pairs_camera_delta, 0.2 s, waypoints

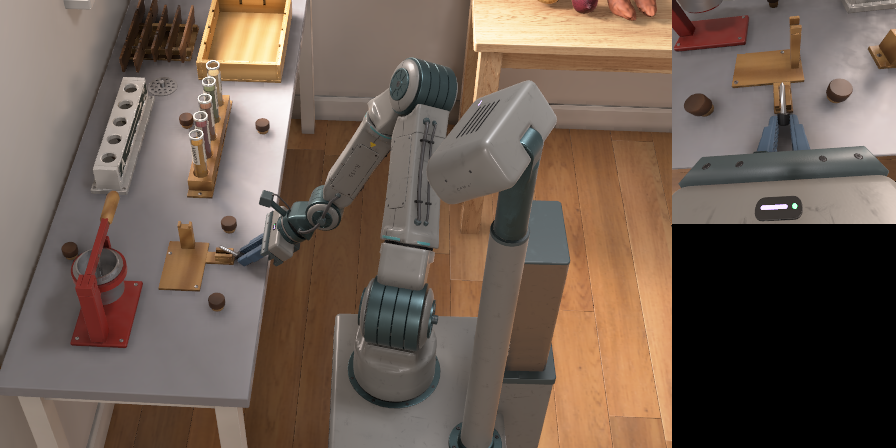R -185 64 2138, -74 43 52, 6 -72 69, 16. Base. Camera 1598, -1 -69 -72

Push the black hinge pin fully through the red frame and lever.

position x=+0 y=-8 z=-6 rotation rx=+0.1 ry=+0.2 rz=+0.0 grip=-16 | base forward=+0 left=+0 turn_left=+0.0
